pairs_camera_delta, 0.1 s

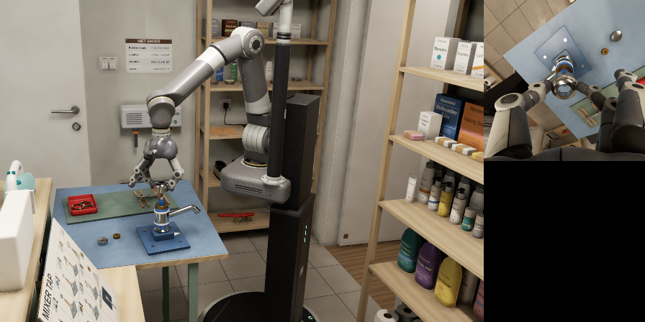R -279 80 1604, -5 94 33, -96 -13 24, 46, tips 0 -35 175, 30 99 175, 0 34 178, -30 103 173. Base. Camera 834, 5 -94 -33

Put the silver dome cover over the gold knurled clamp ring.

position x=-1 y=+0 z=+0 rotation rx=+0.0 ry=-0.1 rz=-0.4 grip=-15 thumb thumb_x=+0 thumb_y=+13 thumb_z=-4 index index_x=+0 index_y=+0 index_z=+0 middle middle_x=+0 middle_y=-22 middle_z=-6 ring ring_x=+0 ring_y=+6 ring_z=-4 | base forward=+0 left=+0 turn_left=+0.0
